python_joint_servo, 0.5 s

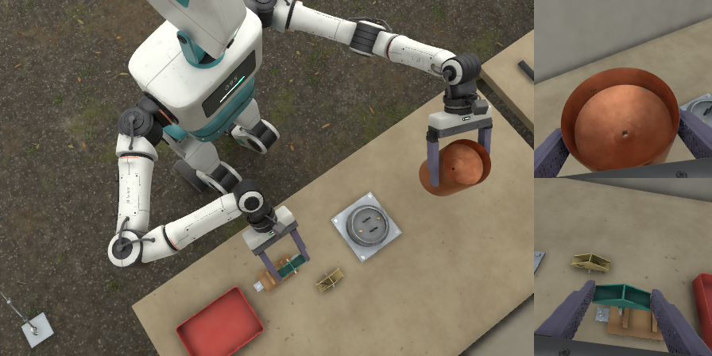R joints 95 51 -82 118 -128 91 79, 571 -252 935, 70 -19 -69, -26 -97 0, 80. L joints 85 24 -36 58 -114 78 -14, 742 183 1049, 64 -45 -62, -57 -82 0, 115. Torso joints 221. Base. Camera 522 -301 1927, -15 19 -97, 76 65 0
right.servo_j([1.653, 0.891, -1.435, 2.060, -2.234, 1.585, 1.371])
right.gripper.move(0.080)
left.servo_j([1.478, 0.425, -0.634, 1.006, -1.988, 1.356, -0.248])
left.gripper.move(0.115)
torso.move(0.221)
base.move(0.000, 0.000, 0.000)

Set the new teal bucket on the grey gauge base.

right.servo_j([1.678, 0.515, -1.494, 1.829, -2.349, 1.641, 1.497])
right.gripper.move(0.076)
left.servo_j([1.477, 0.427, -0.633, 1.010, -1.987, 1.357, -0.246])
left.gripper.move(0.102)
